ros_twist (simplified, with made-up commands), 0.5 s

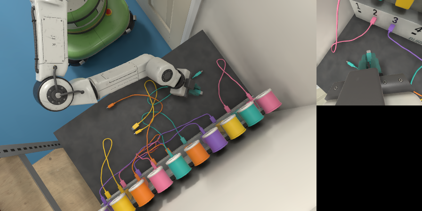R 830 168 65, 49 41 -77, 63 -77 0, 15. Base. Camera 877 -49 1124, -8 6 -100, 58 81 0

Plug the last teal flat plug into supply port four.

twist: {linear: {x: 0.074, y: -0.048, z: 0.020}, angular: {x: -0.01, y: 0.01, z: -0.68}}
gripper: {position: 0.000}
cmd_vel: {linear: {x: 0.000, y: 0.000}, angular: {z: 0.000}}
